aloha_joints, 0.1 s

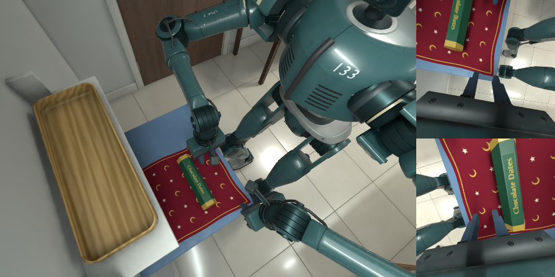R joints 70 27 -90 110 -110 78 -7, 373 -24 816, 1 15 -99, 100 0 1, 30. L joints 100 62 -125 127 -91 47 -29, 338 174 844, 0 -37 -93, -100 0 0, 30. Torso joints 367. Base. Camera 528 186 1503, -26 -35 -90, -87 49 5
[1.750, 1.078, -2.176, 2.225, -1.589, 0.826, -0.509, 0.28, 1.218, 0.469, -1.577, 1.917, -1.915, 1.367, -0.120, 0.27, 0.367, 0.000, 0.000, 0.000]

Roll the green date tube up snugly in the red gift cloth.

[1.678, 0.943, -2.180, 2.194, -1.701, 0.752, -0.356, 0.28, 1.129, 0.659, -1.557, 2.063, -1.957, 1.197, -0.169, 0.27, 0.367, 0.000, 0.000, 0.000]
